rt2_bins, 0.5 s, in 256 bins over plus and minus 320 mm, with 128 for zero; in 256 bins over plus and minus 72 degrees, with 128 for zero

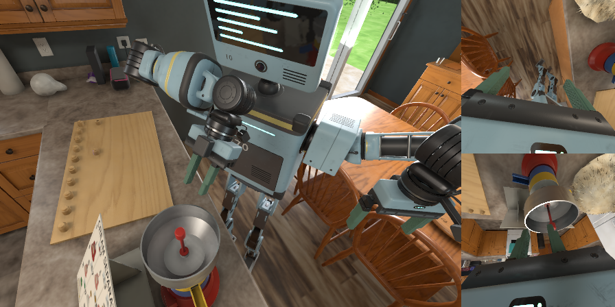R 424 28 410, 56 -7 -83, 10 100 -2, 36. L 271 403 388, 0 0 -100, 49 -87 0, 110. Base. Camera 649 237 797, -63 -36 -69, -54 84 6

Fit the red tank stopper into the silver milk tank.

0 105 116 132 128 128 128 171 128 128 128 128 128 128 0 128 128 128
